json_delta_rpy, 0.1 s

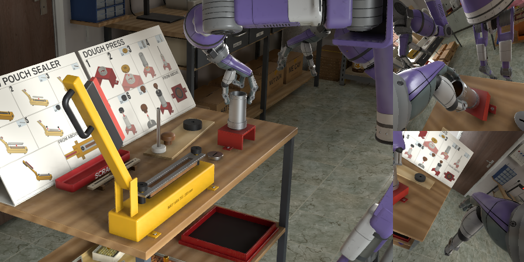R 372 -196 174, 0 0 -100, 100 0 0, 96, tips 15 -12 123, 21 106 124, 4 106 125, -13 107 122. L 423 68 135, 0 1 -100, 64 77 1, 49, tips 14 -14 125, 24 -78 126, 6 -78 126, -11 -43 55. Base. Camera -506 1616 737, 53 -77 -36, -82 -57 1

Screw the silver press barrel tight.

{"left": {"rotation": {"roll": 0.2, "pitch": -0.2, "yaw": 11.1}, "grip": 0.59, "thumb": {"thumb_x": 0.2, "thumb_y": 1.8, "thumb_z": 0.0}, "index": {"index_x": -0.1, "index_y": -1.4, "index_z": 0.0}, "middle": {"middle_x": 0.0, "middle_y": -1.5, "middle_z": 0.0}, "ring": {"ring_x": 0.5, "ring_y": 1.0, "ring_z": 3.0}}}
